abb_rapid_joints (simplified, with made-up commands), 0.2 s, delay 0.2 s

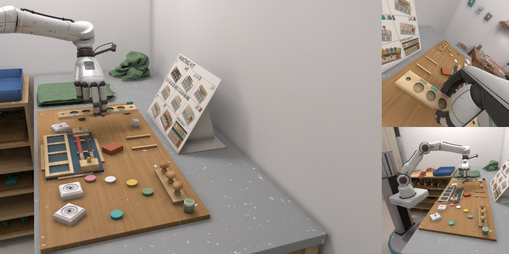R joints -44 38 67 -69 116 86, 586 334 902, 1 2 -100, 22 -97 -1, 49, tips 21 30 176, 34 100 178, 9 100 178, -14 60 80, -31 59 72. Torso joints 391. Base. Camera 733 -1030 1416, 14 91 -40, 99 -14 4
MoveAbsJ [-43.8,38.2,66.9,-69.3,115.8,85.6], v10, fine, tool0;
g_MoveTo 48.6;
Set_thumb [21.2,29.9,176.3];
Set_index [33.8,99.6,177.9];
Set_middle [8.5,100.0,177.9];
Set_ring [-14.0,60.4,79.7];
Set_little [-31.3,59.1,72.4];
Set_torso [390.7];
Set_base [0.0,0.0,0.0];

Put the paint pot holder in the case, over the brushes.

MoveAbsJ [-37.5,42.1,61.0,-72.8,136.7,92.3], v150, fine, tool0;
g_MoveTo 34.1;
Set_thumb [22.3,48.2,173.1];
Set_index [32.7,89.8,176.0];
Set_middle [8.6,91.9,175.5];
Set_ring [-14.2,60.8,79.6];
Set_little [-30.5,59.1,72.5];
Set_base [-0.1,-0.1,0.0];
